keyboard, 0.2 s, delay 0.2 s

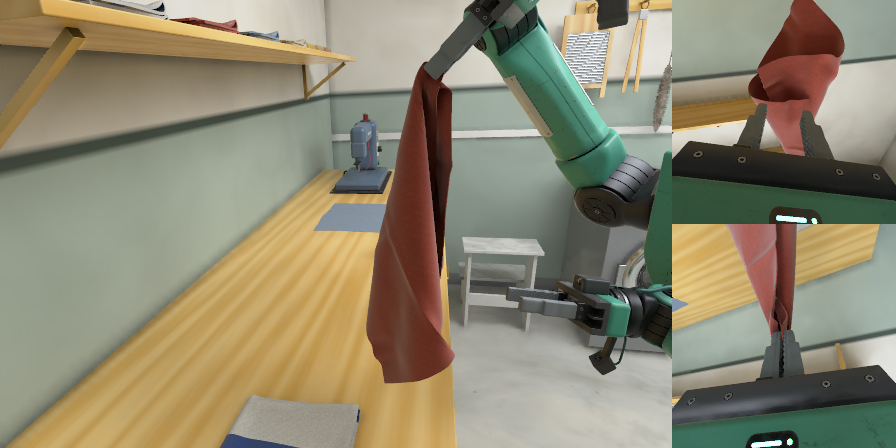R 120 -8 504, -63 70 34, -48 0 -88, 2. L 257 322 525, -99 -14 8, -5 -23 -97, 40. Camera 522, -2 34 94, 100 5 0

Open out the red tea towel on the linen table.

R> d6 r2 s16 e2 x2 L> a1 f9 w2 q6 j5
